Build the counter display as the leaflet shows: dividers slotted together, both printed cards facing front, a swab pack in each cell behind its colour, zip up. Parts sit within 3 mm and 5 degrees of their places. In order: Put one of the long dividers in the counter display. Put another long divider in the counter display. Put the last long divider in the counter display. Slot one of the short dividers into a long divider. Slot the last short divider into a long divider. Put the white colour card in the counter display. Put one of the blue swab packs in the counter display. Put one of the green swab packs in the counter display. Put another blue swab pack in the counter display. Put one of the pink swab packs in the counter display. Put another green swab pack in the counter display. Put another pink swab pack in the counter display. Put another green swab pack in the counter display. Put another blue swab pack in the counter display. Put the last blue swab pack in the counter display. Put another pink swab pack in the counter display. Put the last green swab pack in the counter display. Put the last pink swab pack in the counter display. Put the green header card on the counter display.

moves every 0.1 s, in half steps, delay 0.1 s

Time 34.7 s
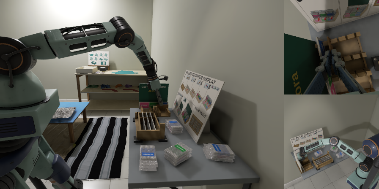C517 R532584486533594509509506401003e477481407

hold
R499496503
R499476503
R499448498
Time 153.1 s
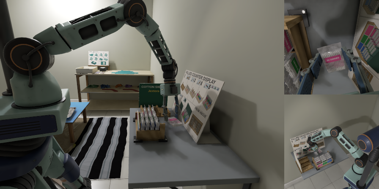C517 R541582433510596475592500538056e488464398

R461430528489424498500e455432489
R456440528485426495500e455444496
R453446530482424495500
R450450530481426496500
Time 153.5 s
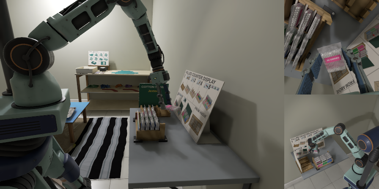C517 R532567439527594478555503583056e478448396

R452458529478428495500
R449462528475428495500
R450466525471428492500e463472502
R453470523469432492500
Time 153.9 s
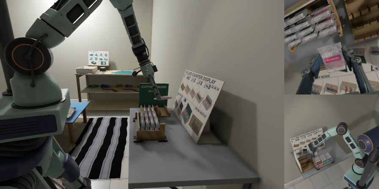C517 R521558446543589482502519598056e467438397

R455474522467434490500
R455478522465432489500
R456482517462434489500
R460486512460438490500
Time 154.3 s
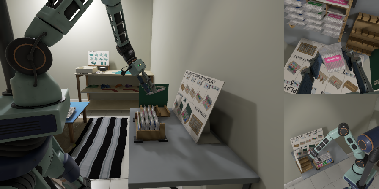C517 R510552451559580487452548573056e457433399

R460488512456440488500
R463490509454440487500e485500517
R467496507453442485500
R469500501451444484500
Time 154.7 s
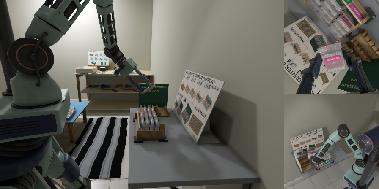C517 R503550453569571491434568531056e454432402

R471502500449446483500
R473504496446448483500
R477508494443450482500
R480510491442454480500
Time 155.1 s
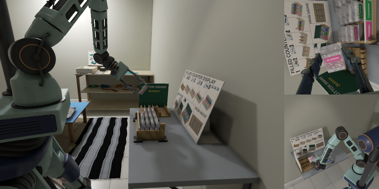C517 R496550453581558496444576466056e450435410

R485514488442456480500
R486518483439458480500
R490520480441462479500
R495518484450470482500
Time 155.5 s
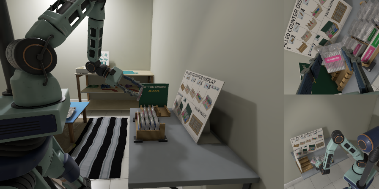C517 R493554449589545501473555421056e448441420

R499514487462478486500
R499512487468482487500e502526525
R499514487468484487500
R501516487468486487500
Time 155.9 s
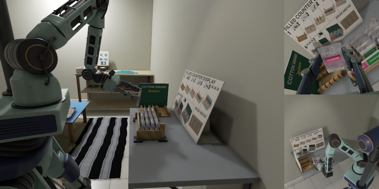C517 R492557447592538503489535407056e448446424

R501516487468486487500
R501516487468486487500
R503518486468486487500
R504528483472488490500
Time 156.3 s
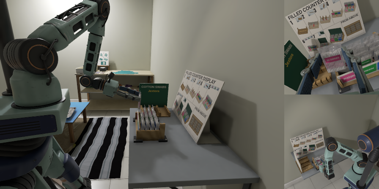C517 R493561444595529506504508400056e447455433

R504534483477490491500
R503522491487496494500
R501506497
R499500498500500500500
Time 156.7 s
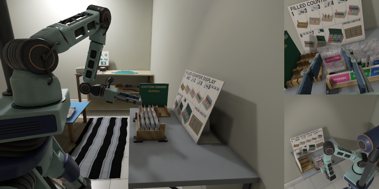C517 R493565441596526507508496400056e447461437

hold
R501502502
R506516501
R508530502499500503500
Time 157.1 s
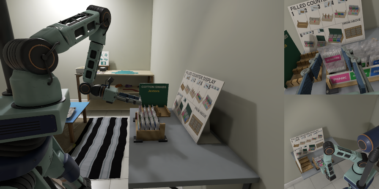C517 R494567441596526507508496400056e447463438

R507542503
R502550499
R499548498
R499540498e507542515
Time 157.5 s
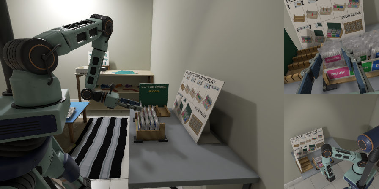C517 R495577441596527507508496400056e449473442

R500522500e509524506
hold
hold
hold
hold
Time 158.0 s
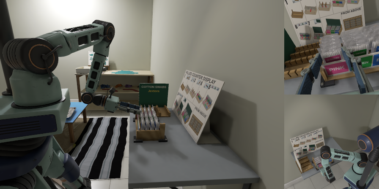C517 R495580441596527507508496400056e450476443

R501500497
hold
R500500500500500500503
hold
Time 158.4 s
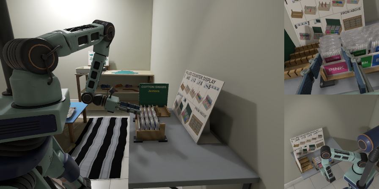C517 R495580441596527507508496400056e450475443

R500498500
R500492500
R496486498
R478480495
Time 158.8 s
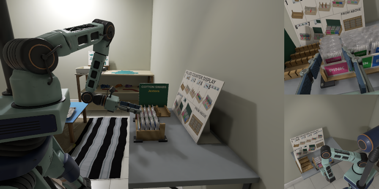C517 R495578441596527507508496400059e450475443

R461468499
R476446522499500506500
R505426549500500514463
R529420567499502524500
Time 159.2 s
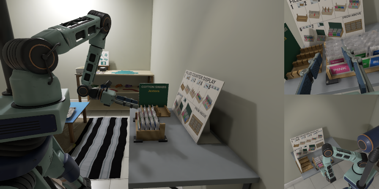C517 R490569444595530507509496400059e446466440

R540424577496502531500
R549428583497500535500
R554432587498498537500
R559440588496498538500e523458428
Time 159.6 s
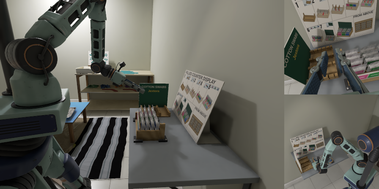C517 R501551463583556505508497400022e448437414

R564448592496498538500e535486451
R571458592497498540500e549510476
R572468589498498542500e563534495
R570482583497498540500e573556510
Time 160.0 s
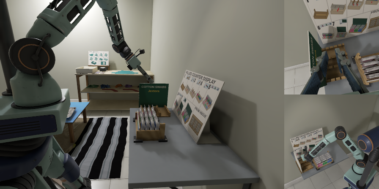C517 R514542481565576504508498400022e455436408

R567494574498498537500e576576525
R556504561498500537500
R548514548496500538500
R531518530497498528500
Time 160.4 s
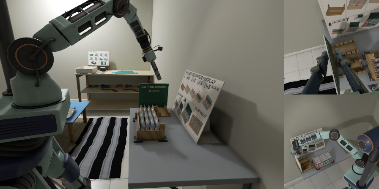C517 R528540496539592502509499400022e471452413

R512512511500498512500
hold
hold
hold
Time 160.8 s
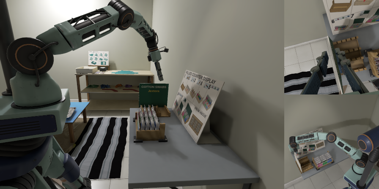C517 R531542499530595503510500400022e475463417

hold
R497518502
R493534504500502500500
R495542503
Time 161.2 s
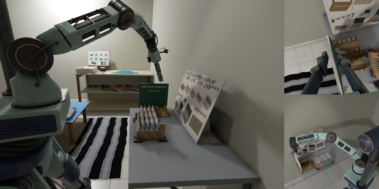C517 R530546499531595502509499400022e475464418

R499540503
R498534501
R498524501
R500514500
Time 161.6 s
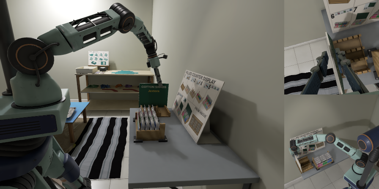C517 R530553500531595502509499400022e476466419

R502506499500500500478
R502502499
hold
R500500500
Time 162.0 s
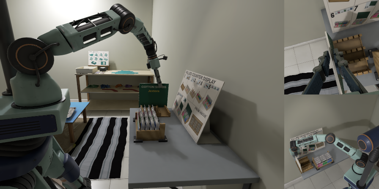C517 R530554499531595502509499400004e476467419

hold
hold
R500496500
R500476500
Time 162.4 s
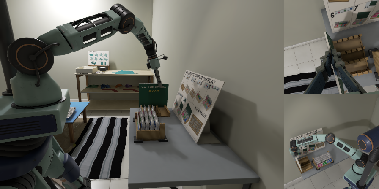C517 R530554499531595502509499400003e476467419

R500452496500502500500
R501442468501510502500
R505442437502524506500
R505446411501542509500
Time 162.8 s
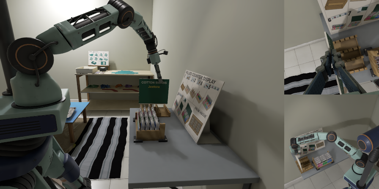C517 R530544495530595501503500400003e475462416

R503452398502556511500
R499458391501562509500
R498460387499566510500e495454444
R497462388498566508500e491460446
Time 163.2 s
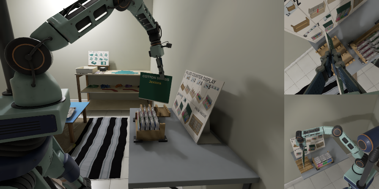C517 R530534472523597492462502408003e474449403

R497466388496566505500e485460450
R493470386495568503500
R490474385494568502500
R489480383493570500500
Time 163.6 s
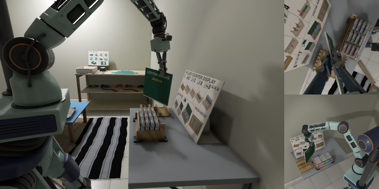C517 R528527448514597482422499438003e470439392

R486486383492570498500
R485502388489564498500
R485516400489554498500
R489530431493532497500
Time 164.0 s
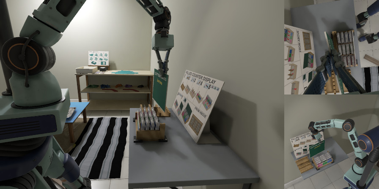C517 R524526420503595470401499487003e463431382

R493534467
R497522488498502501500
hold
R500500500
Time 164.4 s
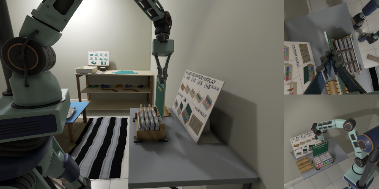C517 R523531416502595468400499492003e463431381

hold
R500502500
R501510502
R499520503
R498524501502498499500
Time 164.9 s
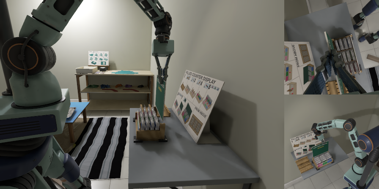C517 R523532416502595468400499492003e464431382

R500526500
R502536499
R503550501
R501558502
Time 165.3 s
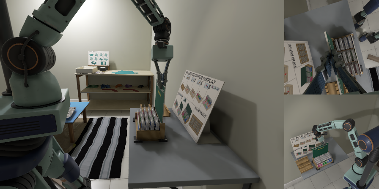C517 R523540416502595469400499491003e467433383

R498556501
R500550500
R500544500
R500526500
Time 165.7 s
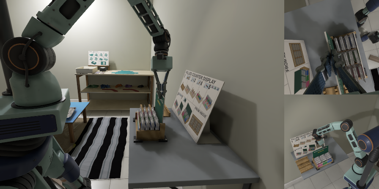C517 R523552416502595469400499491003e471437385

hold
R500502500
hold
R500502500500500500510
R500502500500500500504
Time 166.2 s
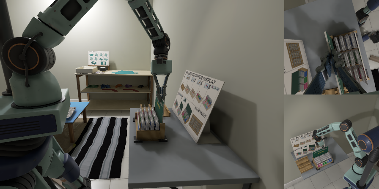C517 R523554416502595469400500491003e471437385

hold
hold
R500496500
R500480500
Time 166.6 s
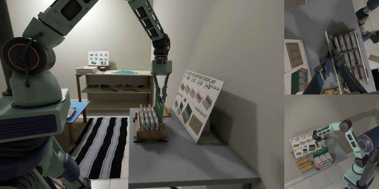C517 R523554416502595469400500491010e471437385

R500462500500500500540
R500446500500500500540e485484484
R500440500500500500540
R500436500500500500540
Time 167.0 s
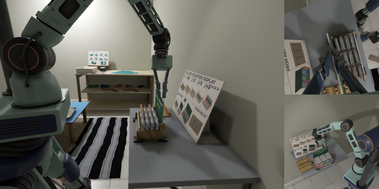C517 R523545416503595469400500491021e467434382

R500436500500500500540
R500450500498500501540
R500466500498500501540
R500482500500500500540
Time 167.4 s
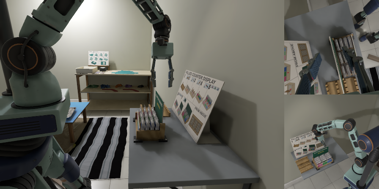C517 R523533416503595469400500491069e464431381

R500494500500500500540
R500500500500500500539
R500502500
hold
